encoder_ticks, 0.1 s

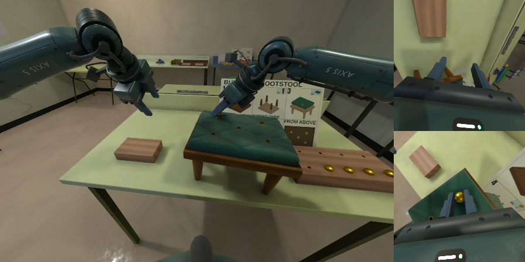R joints 111 39 -90 100 -78 63 9, 517 -57 1009, 36 48 -80, 81 -59 1, 22. L joints 109 45 -80 107 -96 88 -40, 513 159 1033, 53 -11 -84, 82 -18 54, 59. Torso joints 257. Base. Camera 118 2 1202, 82 2 -57, 3 -100 0
3305,2491,1019,3181,1162,2769,2150,22,3284,2558,1138,3260,955,3044,1595,59,257,0,0,2048

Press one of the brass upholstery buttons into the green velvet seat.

3287,2497,1009,3196,1142,2749,2156,0,3284,2558,1138,3259,955,3044,1595,59,257,0,0,2048
